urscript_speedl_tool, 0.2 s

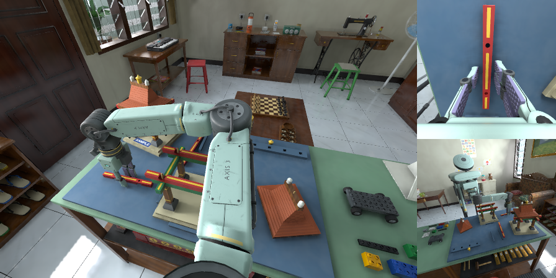R -303 535 389, -1 100 1, 21 -1 98, 32. Base. Camera 566, 0 66 75, 100 0 0

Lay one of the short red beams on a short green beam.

speedl(in_tool([0.000, -0.001, 0.003, 0.00, 0.00, 0.00]), a=5)
rq_move(254)
set_base([0.000, 0.000, 0.00])
